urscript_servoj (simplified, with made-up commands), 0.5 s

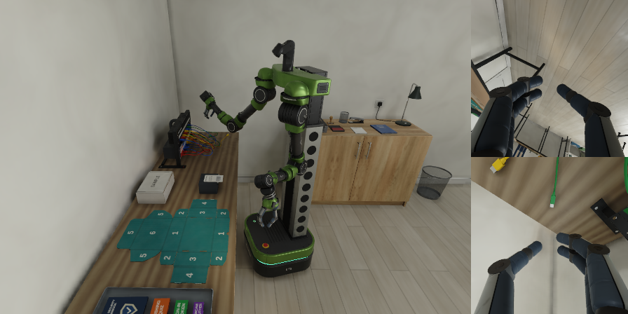R joints 51 36 91 -50 -107 -96, 391 -758 973, 11 -35 -93, 88 47 -8, 22, tips 0 -20 145, 12 19 147, -12 19 146. L joints 33 -23 128 -28 -110 -35, 281 427 750, 33 35 -88, -94 6 -33, 22, tips 0 20 146, 12 -19 147, -12 -19 147. Torso joints 536. Base. Camera 679 1414 1706, -21 -86 -46, -97 24 -1
right: servoj([0.8846, 0.6344, 1.5907, -0.8767, -1.8674, -1.6826])
right: rq_move(210)
right: set_thumb([0.000, -0.020, 0.145])
right: set_index([0.012, 0.019, 0.147])
right: set_middle([-0.012, 0.019, 0.146])
left: servoj([0.5809, -0.3994, 2.2295, -0.4946, -1.9271, -0.6089])
left: rq_move(210)
left: set_thumb([0.000, 0.020, 0.146])
left: set_index([0.012, -0.019, 0.147])
left: set_middle([-0.012, -0.019, 0.147])
set_torso([0.536])
set_base([0.000, 0.000, 0.0000])

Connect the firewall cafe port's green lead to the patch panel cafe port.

right: servoj([0.9057, 0.6677, 1.3715, -0.8092, -1.9201, -1.5490])
right: rq_move(209)
right: set_index([0.012, 0.020, 0.146])
right: set_middle([-0.012, 0.020, 0.147])
left: rq_move(211)
set_base([0.000, 0.000, -0.0002])
